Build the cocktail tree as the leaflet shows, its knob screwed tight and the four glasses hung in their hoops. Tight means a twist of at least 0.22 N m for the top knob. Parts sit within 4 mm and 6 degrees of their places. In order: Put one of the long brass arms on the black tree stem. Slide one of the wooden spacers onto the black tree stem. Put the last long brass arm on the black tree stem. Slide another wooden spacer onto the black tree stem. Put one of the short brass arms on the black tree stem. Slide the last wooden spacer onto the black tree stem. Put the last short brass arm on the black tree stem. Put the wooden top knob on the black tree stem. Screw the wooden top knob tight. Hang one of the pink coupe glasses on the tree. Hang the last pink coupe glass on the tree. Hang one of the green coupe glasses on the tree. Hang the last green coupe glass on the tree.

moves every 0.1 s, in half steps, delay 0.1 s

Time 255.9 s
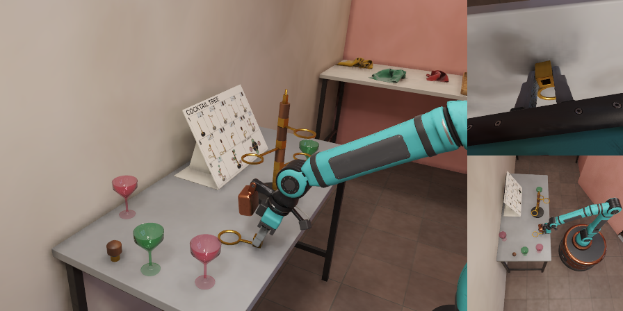C525 R525674485465593513465500406024

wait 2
R501468502501502502500
R500436506501504502500
R501400515503506501500
R502380523502508499500
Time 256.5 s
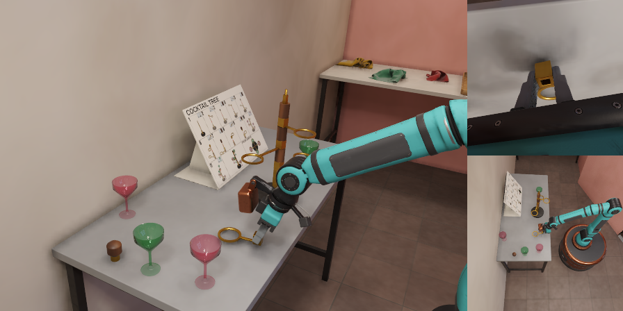C525 R524670485465593513465500406024

R501368532500508500500
R500364537500508500500
R500364541500508500500
R500364546501508502500
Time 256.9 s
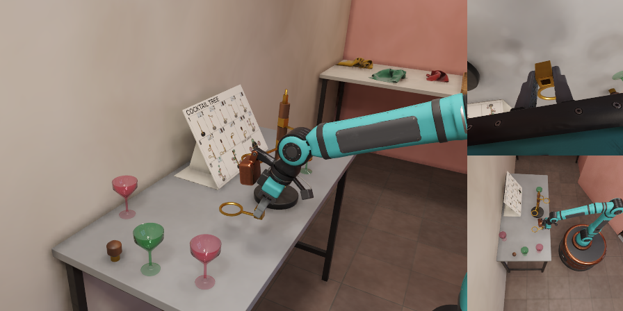C525 R524650490466593515461500408024

R502366549501510502500
R502368554500510500500
R503370558502510499500
R505374564502510499500
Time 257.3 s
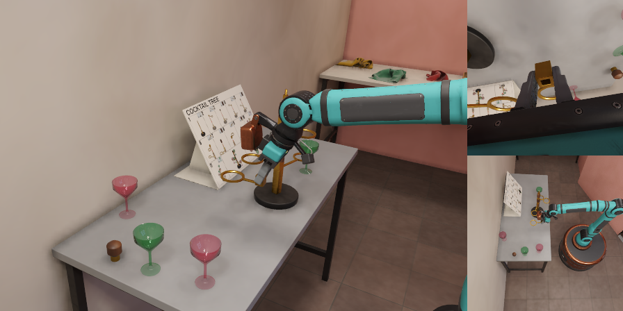C525 R524629498466593516456500410024

R507376571503510501500
R510380576501512502500
R514384581501512502500
R516388585500514500500
